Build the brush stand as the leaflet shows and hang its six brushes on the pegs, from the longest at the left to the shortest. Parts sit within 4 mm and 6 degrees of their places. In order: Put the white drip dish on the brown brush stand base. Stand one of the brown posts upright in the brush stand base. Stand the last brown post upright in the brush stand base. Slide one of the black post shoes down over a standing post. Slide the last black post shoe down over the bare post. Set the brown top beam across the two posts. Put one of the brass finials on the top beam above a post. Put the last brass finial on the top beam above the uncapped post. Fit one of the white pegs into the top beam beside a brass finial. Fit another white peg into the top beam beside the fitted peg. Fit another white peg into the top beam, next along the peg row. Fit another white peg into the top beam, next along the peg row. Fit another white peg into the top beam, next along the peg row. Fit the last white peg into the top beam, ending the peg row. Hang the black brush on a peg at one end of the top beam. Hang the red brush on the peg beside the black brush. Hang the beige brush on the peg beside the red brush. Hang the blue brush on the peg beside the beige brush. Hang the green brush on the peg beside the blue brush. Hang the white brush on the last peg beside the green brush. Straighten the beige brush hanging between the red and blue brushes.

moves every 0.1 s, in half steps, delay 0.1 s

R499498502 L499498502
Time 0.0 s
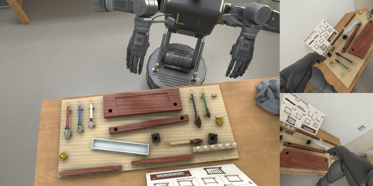C566 R500696373500600500473500404096t515488623i521606624m504606625r487607622l472604602e456683447 L597704374499600500527500596096t515512623i521394624m504394625r487393622l472396602e676687405

R492490506500498500500 L487496500501500498500
R480478515500496500500 L468496496500500494500
R460458527500494500500 L436500489501502490500
R439442539500490500500 L405506481501504485500
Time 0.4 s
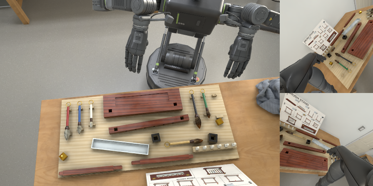C566 R498693375500600500474500403096t515488623i521606624m504606625r487607622l472604602e455682448 L593704373502600501527499596096t515512623i521394624m504394625r487393622l472396602e673685403

R421432547500488500500 L383516472501504484500e384456451
R412426555498486499500 L370528465501504484500e369464450
R411428557500486500500 L369540463503504486500e368480454
R417430554500486500500 L372548461501506490500e370496459
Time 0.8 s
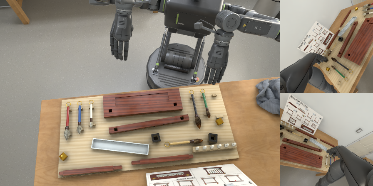C566 R483680384500600500482500402096t515488623i521606624m504606625r487607622l472604602e451682455 L571708367513599502530494595096t515512623i521394624m504394625r487393622l472396602e653678394

R430444544500488500500 L377554459500506494500e377510465
R451456534500490500500 L378558455499506497500e379522470
R473474518 L380560456500506500500e386530477
R491486509 L382564455501508503500e388538482
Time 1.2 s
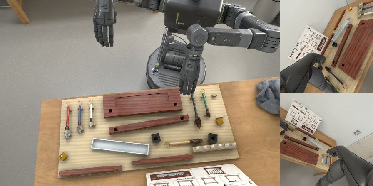C566 R470671392501600500490500401096t515488623i521606624m504606625r487607622l472604602e449681462 L546719359518598503533491594096t515512623i521394624m504394625r487393622l472396602e628678387

L385564453500508506500e394542488
L386566451497508509500
L387566452498510512500
L390566451497510514500
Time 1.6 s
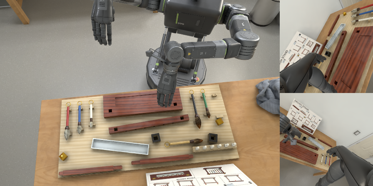C566 R469670392500600500490500400096t515488623i521606624m504606625r487607622l472604602e449680462 L523732350515599503538492592096t515512623i521394624m504394625r487393622l472396602e607686385

L397564449497510516500e410580504
L405562449496510518500
L425554458496508518500
L446538467497506516500
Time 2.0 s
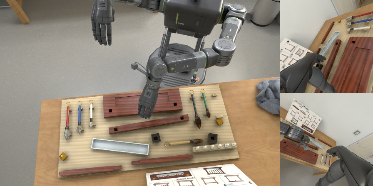C566 R469670392500600500490500401096t515488623i521606624m504606625r487607622l472604602e449680462 L503745340506600502545496589096t515512623i521394624m504394625r487393622l472396602e589700386

L471520480496504511500
L489506488
hold
hold
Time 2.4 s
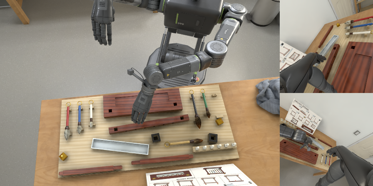C566 R469670392500600500490500401096t515488623i521606624m504606625r487607622l472604602e449680462 L497749336500600500547500588096t515512623i521394624m504394625r487393622l472396602e582706388

hold
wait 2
R503496503 L505496504
R505494504 L505494504
hold
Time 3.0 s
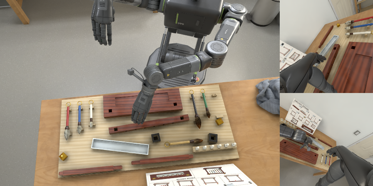C566 R469670392500600500490500401096t515488623i521606624m504606625r487607622l472604602e449680462 L497749336500600500547500588096t515512623i521394624m504394625r487393622l472396602e583706388

hold
hold
hold
B502495503
B505487508
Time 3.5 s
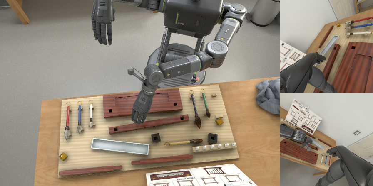C566 R469670392500600500490500401096t515488623i521606624m504606625r487607622l472604602e449680462 L497749336500600500547500588096t515512623i521394624m504394625r487393622l472396602e583706388

B508478515
B511469520
B515461525
B518454530
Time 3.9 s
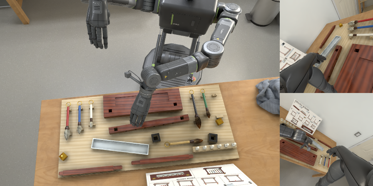C566 R464669387500600500495500400096t515488623i521606624m504606625r487607622l472604602e442680457 L494749332500600500542500591096t515512623i521394624m504394625r487393622l472396602e578706387

B520448534
B522443538
B523441539
B524438541
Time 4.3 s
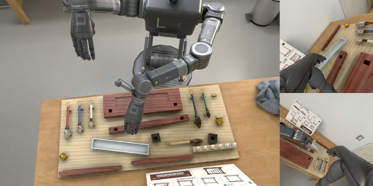C566 R451670373500600500505500400096t515488623i521606624m504606625r487607622l472604602e423680442 L487749322500600500533500594096t515512623i521394624m504394625r487393622l472396602e565706386

L504498501 B524439540
B524440540
R506496502 B523442538
B521445536
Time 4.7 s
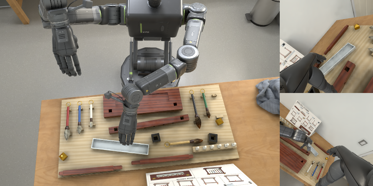C566 R438670356500600500516500401096t515488623i521606624m504606625r487607622l472604602e403680421 L480749310500600500522500598096t515512623i521394624m504394625r487393622l472396602e551706382

B519450532
B516457528
B513465523
B510474518
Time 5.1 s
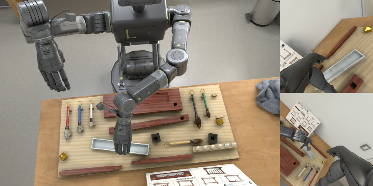C566 R429670342501600500525500403096t515488623i521606624m504606625r487607622l472604602e388679403 L475749300500600500513500599096t515512623i521394624m504394625r487393622l472396602e540705378

B507483511
B503492505
hold
hold
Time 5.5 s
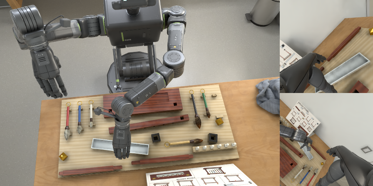C566 R428670338500600500528500404096t515488623i521606624m504606625r487607622l472604602e383679395 L475749296500600500510500599096t515512623i521394624m504394625r487393622l472396602e536705376

hold
hold
hold
hold
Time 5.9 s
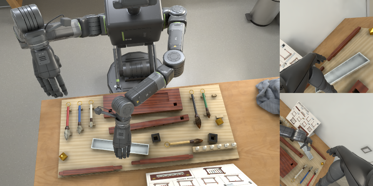C566 R428670338500600500528500404096t515488623i521606624m504606625r487607622l472604602e383680395 L475749296500600500510500599096t515512623i521394624m504394625r487393622l472396602e535706376

hold
hold
hold
hold
hold
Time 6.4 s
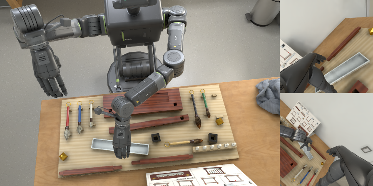C566 R428670338500600500528500404096t515488623i521606624m504606625r487607622l472604602e383680395 L475749296500600500510500599096t515512623i521394624m504394625r487393622l472396602e535706376

Li501500500r500505501
Lm501500500r500528499l501515506
Li502500500m502500500r501560478l505546502
Lr502560452l507564478
Lr503536447l506549454
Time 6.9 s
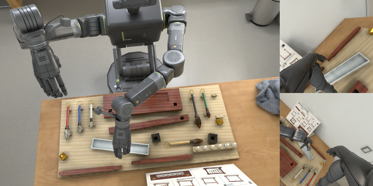C566 R428670338500600500528500404096t515488623i521606624m504606625r487607622l472604602e383680395 L475749296500600500510500599096t515512623i523395624m505394625r486439613l474427609e535706376

Lr502509465l503521458
Ll500500478
Ll500498493
L499504502t500496501i501507501m500504500r500500499l501499496
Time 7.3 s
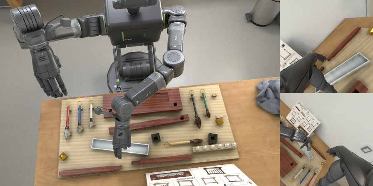C566 R428670338500600500528500404096t515488623i521606624m504606625r487607622l472604602e383680395 L475749296500600500510500599096t515512623i523394624m506394625r490460567l478461563e535706376

L496522501t500490501i501513501m500510500
L491540501500502500500t500489501i500514501m500512500
L490548499t500488500i500505500m500512500
L490542499500502500500t500495500i500504500m500505500
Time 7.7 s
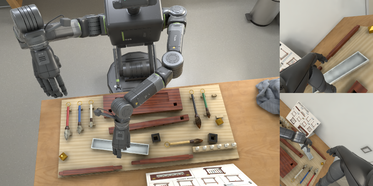C566 R428670338500600500528500404096t515488623i521606624m504606625r487607622l472604602e383680395 L473754296500600500511500599081t515502624i524408626m506404625r490460566l479461559e534708376

L496524501t500495500m500505500
Lt500493501i500505500r500500499
Lt500498500i500501500m500501500r500499500
Lm500501500
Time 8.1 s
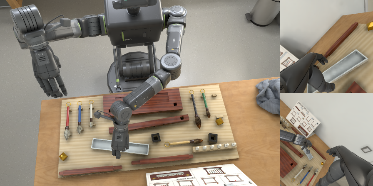C566 R428670338500600500528500404096t515488623i521606624m504606625r487607622l472604602e383680395 L472759296500600500511500599068t515494625i524412626m506410625r490460566l479461559e533711375

hold
L504512501
L504530501499500502500
L504540501r500501500
L503534503
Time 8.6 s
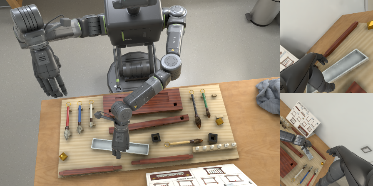C566 R428670338500600500528500404096t515488623i521606624m504606625r487607622l472604602e383680395 L473761296500600500511500599070t515496624i524411626m506411625r490459566l479461559e533713375

L503516503
hold
L501498503
hold
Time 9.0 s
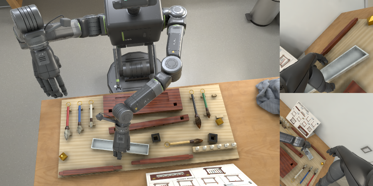C566 R428670338500600500528500404096t515488623i521606624m504606625r487607622l472604602e383680395 L473766296500600500511500599070t515496624i524411626m506411625r490460566l479461559e534715375

hold
hold
L503498503t500498500i500501500m500502500
L503500503t500495500i500505500m500505500
Lt500495500
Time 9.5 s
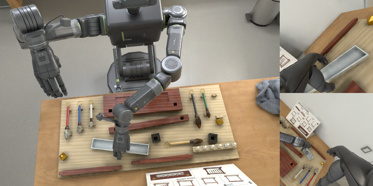C566 R428670338500600500528500404096t515488623i521606624m504606625r487607622l472604602e383680395 L473766296500600500511500599069t515495624i524411626m506411625r490460566l479461559e534716375

Lt500495500i500504500m501505500
Lt500495500i500505500m501505500
Lt500495500i500505500m500505500
Lt500496500i500505500m500505500
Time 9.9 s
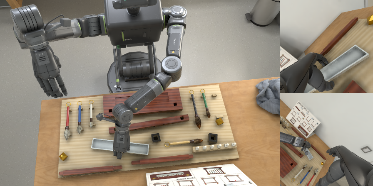C566 R428670338500600500528500404096t515488623i521606624m504606625r487607622l472604602e383680395 L473766296500600500511500599058t515490624i524417626m507417625r490460566l479461559e534716375

Lt500496500i500505500m500505500
Lt500496500i500505500m500505500
Lt500496500i500505500m500505500
Li500502500m500502500
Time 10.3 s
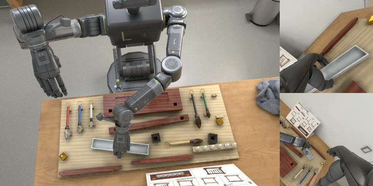C566 R428670338500600500528500404096t515488623i521606624m504606625r487607622l472604602e383680395 L473766295500600500511500599047t515485624i524423626m506423626r490460566l479461559e534716375

Lt500488498i499505499m500505498r500499498l500500498
Lt501479496i499509498m500509497r500500497
Lt501478496i499510498m499510497l501500497
L501496503t502478496i499512498m499512497r500500497
Lr500500497l501499498
Lr500500497l500500498
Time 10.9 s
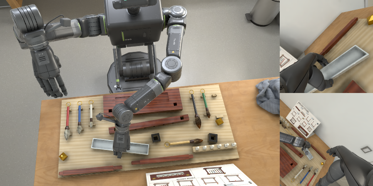C566 R428670338500600500528500404096t515488623i521606624m504606625r487607622l472604602e383680395 L473766296500600500511500599045t515484624i524424625m506424625r490460562l479461556e534716375

L501492503m500511497r500500497l500500498
L501486503
L502470507499500497500t501477495r500499497l500499498
L504452514499502496500
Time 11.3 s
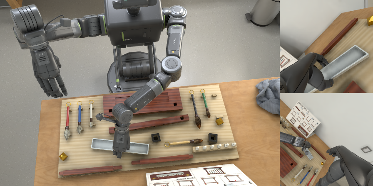C566 R428670338500600500528500404096t515488623i521606624m504606625r487607622l472604602e383680395 L473765296500600500511500599045t515484624i524424625m506424625r490460559l479460554e534715375

L509436530500502494500
L515428551501502490500r500499498l500499498
L524432573502500488500
L534442589504498489500
